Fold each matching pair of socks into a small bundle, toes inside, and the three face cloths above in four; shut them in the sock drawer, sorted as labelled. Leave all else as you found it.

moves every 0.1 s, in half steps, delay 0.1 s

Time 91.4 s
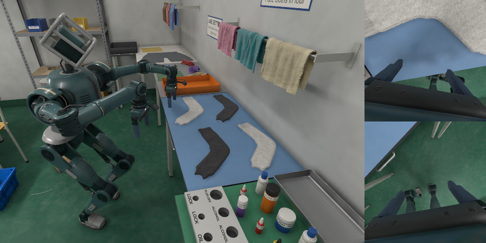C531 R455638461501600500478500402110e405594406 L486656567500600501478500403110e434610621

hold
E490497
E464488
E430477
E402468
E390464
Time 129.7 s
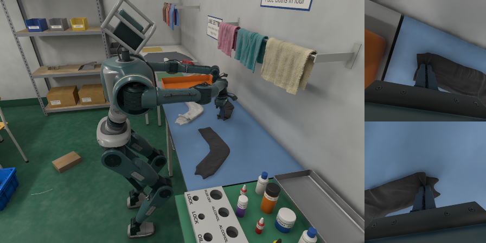C531 R568664538513599494455501411004e527598476 L575666614528596509533499406003e485607611

R487478495 L483478492
R482468496 L482466488
R481464495 L481462485
R479464495 L482462481
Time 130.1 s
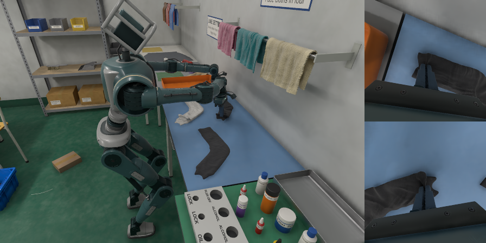C531 R565660537513599494455500411004e528596473 L572662612528596509533500406003e482606614

R475462492500500502500 L477462476
R472462489 L474462471500500502500
R470460478 L474460463
R469458466500502502500 L472458454500500502500
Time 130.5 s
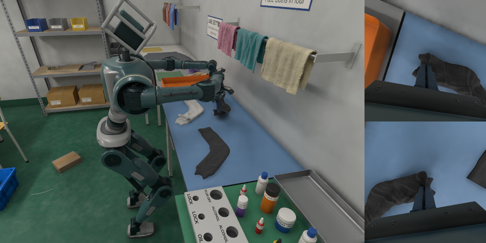C531 R560652536512599494455500411004e529591468 L567654607527596509533500406003e479603618

R467456451 L469456441499500504500
R465456438 L467456432
R469456425500502502500 L469458425499502504500e507478498
R470458419501502504500 L471460423
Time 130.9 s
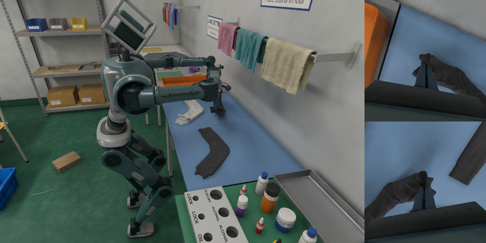C531 R553643526512599494455500411004e531585456 L561644596526596509533500406003e478601619

R473464413501502504500 L474466420499502504500
R478472412 L474472418
R480478413500502502500 L478480419
R483484416500502502500 L484486420499500504500
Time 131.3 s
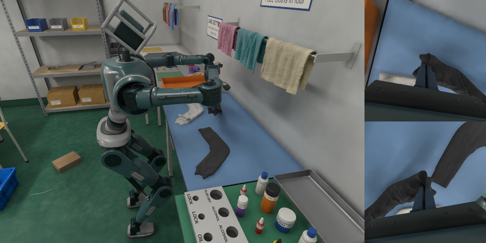C531 R547636508510599495454500411004e530582438 L555637579524597508532500405003e481597617

R489492419500502502500 L488494421
R492498420 L492498420499502504500
R497500417 L495502419
R500500414500500502500 L500502414497500503500e537496449
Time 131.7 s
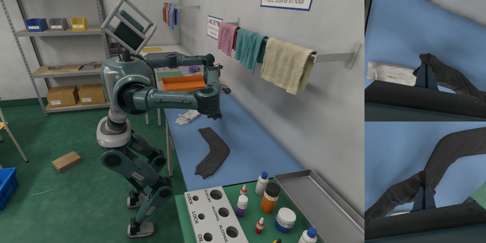C531 R544634491509599495452500412004e525582421 L553635562522597508532501405003e488597609

R503502410 L503502410497500503500e539494441
R504502408 L505502409e538498435
R505502409 L505504409500502502500e534496434
R505504409500502502500 L505504409499502504500
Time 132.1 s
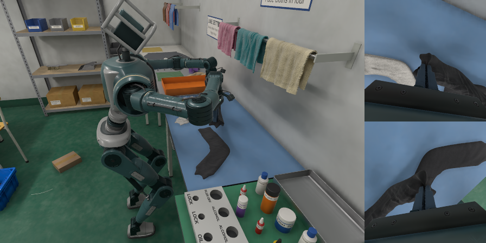C531 R545634473508600495453500412004e517583405 L553635544520598507532500405003e496597598

R505504409 L505504411
R505504411 L503504412498500501500
R504504415 L502506416498500501500
R501506418500500500500 L499506419499502504500
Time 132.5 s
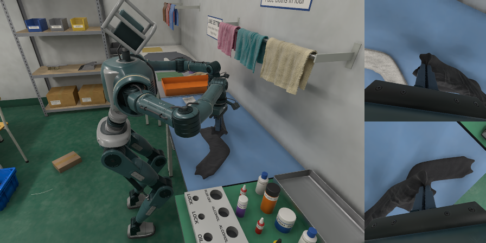C531 R545635454508600495452499412004e505586392 L554636525518598506531500405003e502596583

R496506423 L495508425
R492510430 L493508428
R487522433 L488522431498500500500
R483536432 L483538432
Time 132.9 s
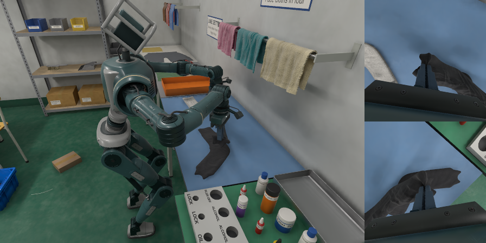C531 R545636438508600496452500412004e493588383 L553638509516598506530501405003e504596569

R478550437 L480552440
R476558447 L477558449500500500500e498520465
R474558463 L474558463e497522477
R473552475 L473552475
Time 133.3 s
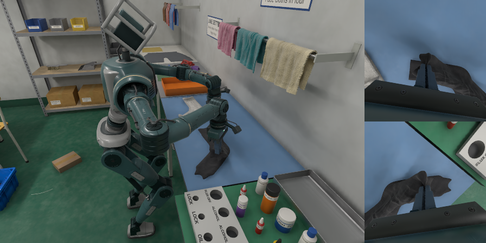C531 R541646425508600495452500412004e482590377 L549648496516599505530500405003e504601559

R474546488 L474546488
R475540494 L474542496
R476536498 L475538500
R477532501 L477534503
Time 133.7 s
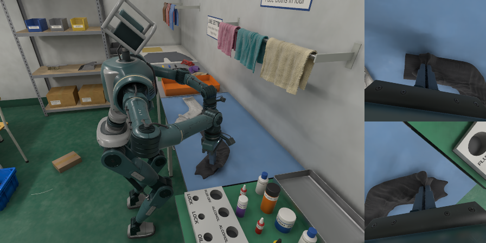C531 R535656422508600495452499412004e476591375 L544658493516598505530500405003e503606558

R479528503 L481528504
R483522504 L483524504
R489514504
L498504501
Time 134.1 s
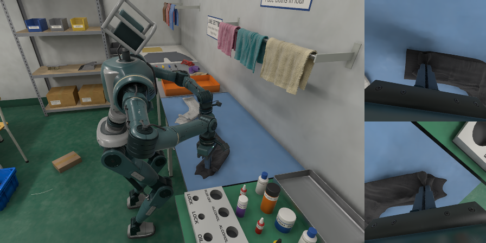C531 R531662422508600495452500412004e473592375 L539664493516599505530500405003e502610561

hold
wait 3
L500502500
hold
R500502500 L500504500
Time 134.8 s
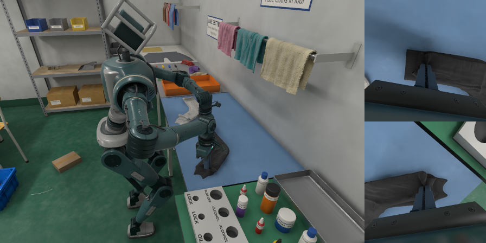C531 R531662422508600495452500412004e473592375 L539664494516599505530500405003e502611561

hold
R500502500
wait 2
R499500498500500500533 L500502502500500500534
R497500495 L499502506
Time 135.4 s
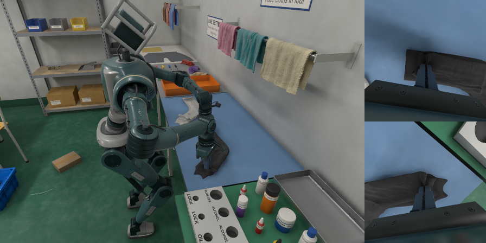C531 R531663422508600495452500412004e474592375 L539665494516599505530500405003e502611561

R496500493 L496500509
R496500493 L496500509
R496500491 L496500507
R496500491 L496500507
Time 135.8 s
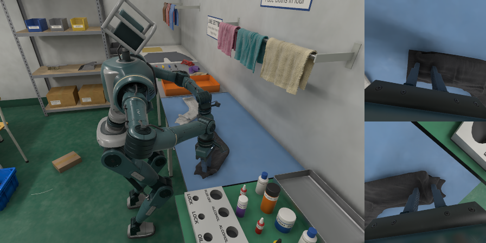C531 R530663421508600495452500412037e471591374 L538665495516599505530500405037e502611563

R496500493 L498500508
hold
hold
hold
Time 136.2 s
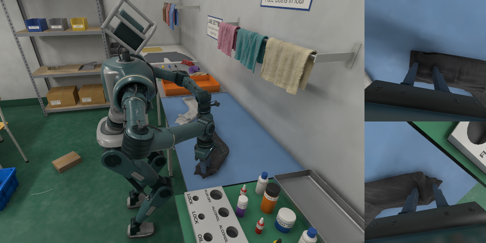C531 R529663420508600495452500412037e470591374 L538665496516599505530500405037e502611564

L498482501
L493464502500504502500
L490454508499508504500
L484458515499514504500
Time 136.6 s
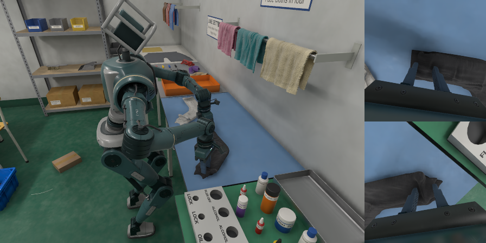C531 R529663420508600495452500412037e470591374 L537661497516599505529500404037e502610565

L475466527501524504500
L465474541501532506500
L456480553500536508500
L448486562500536508500
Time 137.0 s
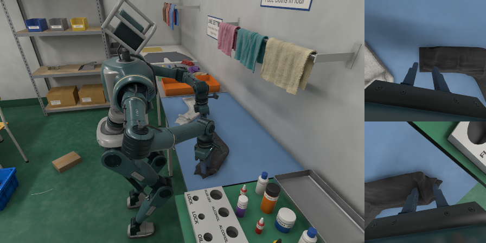C531 R529663420508600495452500412037e470591374 L532654502513599502514500401037e502607572

L446490563500536508500e482494576
L446494561501536506500
L448498555501536506500
L449504549502538509500
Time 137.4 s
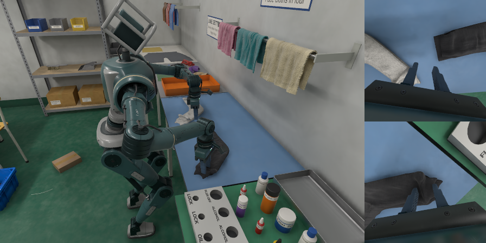C531 R529663420508600495452500412037e470591374 L521651515509600499487500401037e499607587

L452512544502538509500
L453520540502536507500
L456526537503532505500
L462526530503528505500
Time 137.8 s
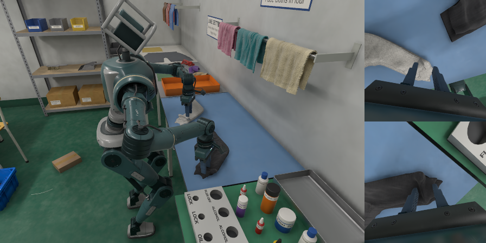C531 R529663420508600495452500412037e470591374 L511654524503600499461500408037e494608598

L470522524503522505500
L478518515501516504500
L487510509501510502500
hold
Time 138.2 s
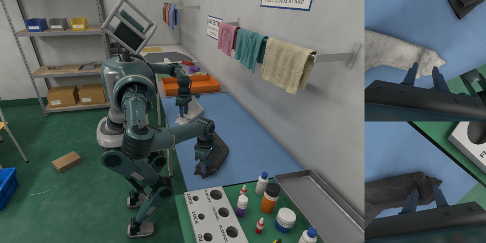C531 R529663420508600495452500412037e470591374 L504658529500600500446500416037e490610603

L500500500500500500500
hold
hold
R500504500
R500506500
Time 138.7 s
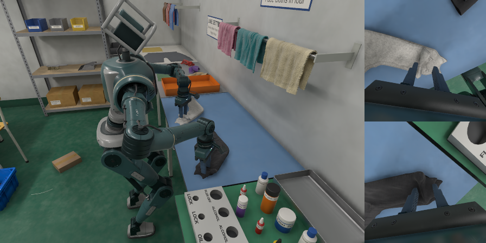C531 R529663420508600495452500412037e470591374 L504659530500600500445500417037e490610603

R500506500
R500506500
R500508500
R500508498
